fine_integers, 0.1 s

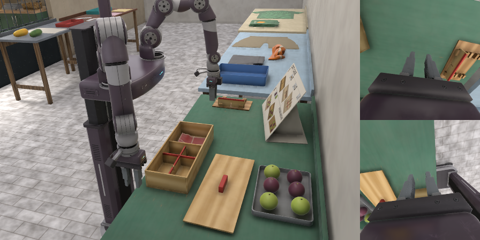R 268 -494 138, 1 -1 -100, -100 -1 -1, 30. L 347 294 129, 0 -1 -100, 2 100 -1, 28. Base. Camera 729 -1245 809, -31 83 -46, 94 33 -4
26754,-49355,13798,-22332,22069,-158,2991,34689,29407,12947,-282,-31370,145,2771,0,0,0

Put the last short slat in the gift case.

26773,-49367,13804,-22340,22078,-176,2991,35340,35056,12890,-272,-31362,-37,2771,0,-1,2
